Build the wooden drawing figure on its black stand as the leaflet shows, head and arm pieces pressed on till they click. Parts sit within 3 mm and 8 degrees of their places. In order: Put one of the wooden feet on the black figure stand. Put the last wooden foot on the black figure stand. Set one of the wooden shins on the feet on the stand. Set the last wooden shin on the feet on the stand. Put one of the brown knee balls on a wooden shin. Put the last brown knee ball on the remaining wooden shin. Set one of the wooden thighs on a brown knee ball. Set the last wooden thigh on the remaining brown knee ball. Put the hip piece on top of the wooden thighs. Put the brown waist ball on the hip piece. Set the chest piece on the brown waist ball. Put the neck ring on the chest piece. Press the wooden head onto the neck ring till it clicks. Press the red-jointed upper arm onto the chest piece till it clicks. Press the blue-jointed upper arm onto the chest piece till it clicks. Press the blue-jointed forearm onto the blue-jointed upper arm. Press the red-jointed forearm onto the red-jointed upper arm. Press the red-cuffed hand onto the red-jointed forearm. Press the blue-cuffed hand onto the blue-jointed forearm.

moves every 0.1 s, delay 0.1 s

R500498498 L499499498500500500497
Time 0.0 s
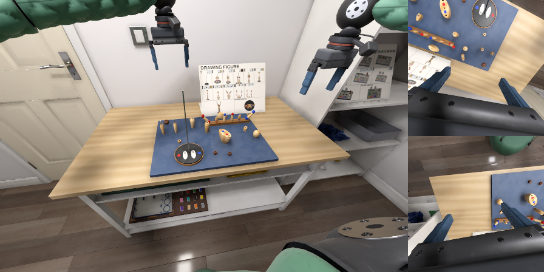C541 R597553373500600500404500471110e674499272 L465542406500600500404500471110e372504321

L496500495500499500500
L490501490499497499489
L480504481498493499500
L469508471496489499489
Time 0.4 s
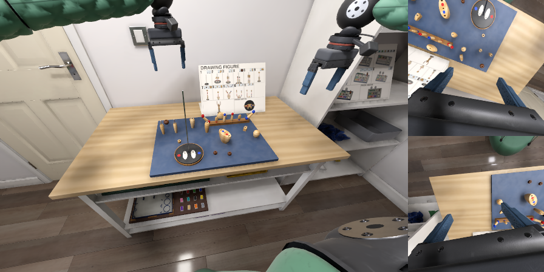C541 R598553373500600500404500471110e674499271 L462543403501600499405500468099e369504320

L459511463495486498500e462509476
L455513458495485497490e456510469
R499499499 L454513455495484497500e455512465
L455513456495484496489e457514463
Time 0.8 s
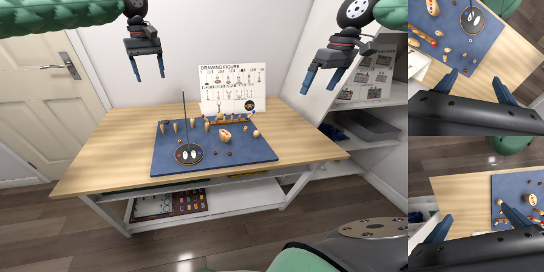C541 R598553373500600500404500471110e674499272 L445549387505600493414500449078e352507308

L453513456494483496500e456517459
L454513456494484496491e458519457
L456513458495485496500e461519455
L456513459496484496494e464518452
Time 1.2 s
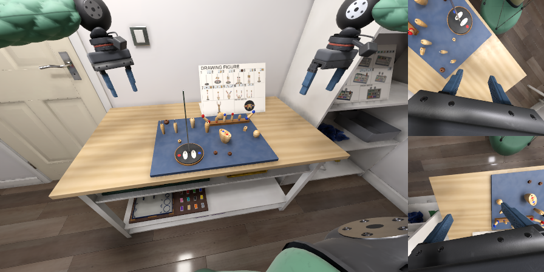C541 R598553373500600500404500471110e675499272 L425555368513598488429500429058e332513289

L463510465497487496500e472515458
L470508471497490497500
L478506480498492498500
L486504487498495498500
